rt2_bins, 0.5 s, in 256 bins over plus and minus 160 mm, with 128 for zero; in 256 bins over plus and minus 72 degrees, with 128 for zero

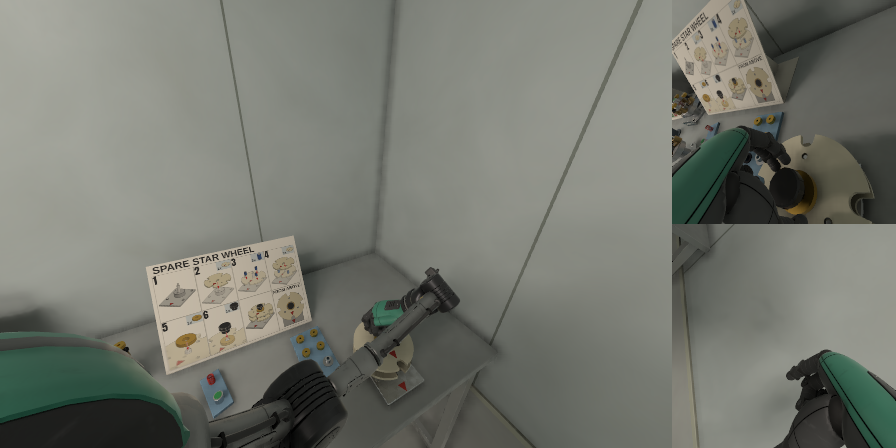R 212 -566 1134, 17 -33 -93, 98 15 13, 64, tips 15 -7 124, 15 101 125, 6 44 74, -10 41 66, -21 39 60. L 524 127 956, 1 0 -100, 4 -100 0, 55, tips 15 -11 124, 23 -81 125, 6 -82 125, -10 -40 66, -21 -39 59. Base. Head 28 25. Camera 87 43 1488, 80 42 -43, 47 -88 -1

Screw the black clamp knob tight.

0 128 128 128 128 128 128 84 128 128 128 128 128 128 128 128 128 128 128 128 128 128 128 128 130 128 129 127 85 165 129 115 127 128 135 127 128 136 127 128 128 127 128 128 128 128 128 128 128 128
